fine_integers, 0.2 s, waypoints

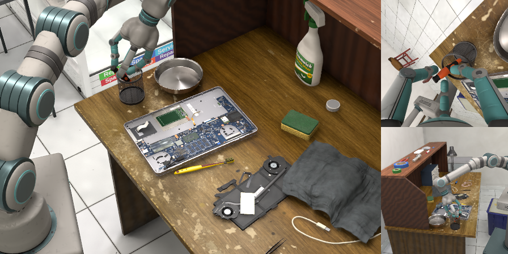R 374 517 125, -51 0 -86, 50 -81 -29, 35, tips 0 -27 179, 23 14 179, -24 14 178. Camera 194 -957 1361, 18 68 -71, 96 -28 -3
37419,51743,12453,-27476,-8821,7476,3500,0,-2734,17876,2330,1351,17855,-2386,1393,17848

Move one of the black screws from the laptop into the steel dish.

36679,51684,14607,-27477,-8823,7469,3546,0,-2768,17867,2372,1360,17869,-2376,1378,17851
